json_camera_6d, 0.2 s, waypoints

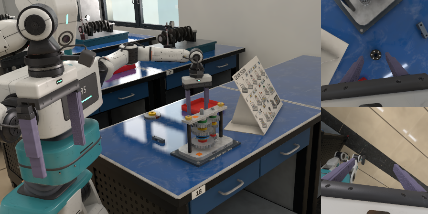R -199 93 753, 6 94 34, -34 34 -87, 128. L 174 15 1771, 6 94 34, -97 13 -19, 72. Base. Camera 731, -6 -94 -34
{"right": {"position": [-0.199, 0.093, 0.753], "rotation": [0.938, 0.063, -0.342, -0.342, 0.343, -0.875], "gripper": 0.128}, "left": {"position": [0.174, 0.015, 1.771], "rotation": [0.224, 0.318, -0.921, -0.973, 0.131, -0.191], "gripper": 0.072}, "base": [0.000, 0.000, 0.000]}

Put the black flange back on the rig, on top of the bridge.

{"right": {"position": [-0.198, 0.094, 0.753], "rotation": [0.938, 0.063, -0.342, -0.342, 0.342, -0.875], "gripper": 0.128}, "left": {"position": [0.169, 0.045, 1.794], "rotation": [0.303, 0.311, -0.901, -0.951, 0.158, -0.265], "gripper": 0.072}, "base": [0.000, 0.000, 0.000]}
